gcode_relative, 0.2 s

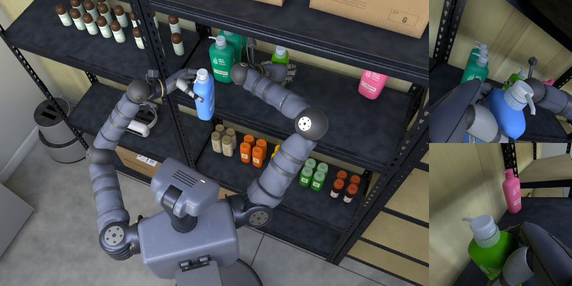R 558 -455 131, 67 -35 -65, -47 -88 0, 96, tips 15 -11 123, 21 103 125, 4 102 126, -13 101 121, -28 102 104. L 470 -159 221, -43 -82 -39, -89 46 1, 87, tips 15 4 125, 20 -101 125, 3 -96 126, -13 -96 122, -28 -96 106. Camera -379 -96 1288, 50 -4 -86, -22 -97 -8

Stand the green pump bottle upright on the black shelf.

T1 G91 G1 X0.0 Y0.0 Z0.0 A0.1 B0.3 C0.0 S89.5
T1 M100 (thumb) 0.1 3.4 -0.1
T1 M100 (index) 0.0 -2.3 -0.1
T1 M100 (middle) 0.0 -1.8 -0.2
T1 M100 (ring) 0.0 -3.8 -0.1
T1 M100 (little) 0.0 1.4 -0.9
T2 G91 G1 X0.0 Y0.0 Z0.0 A0.0 B0.0 C0.0 S72.0
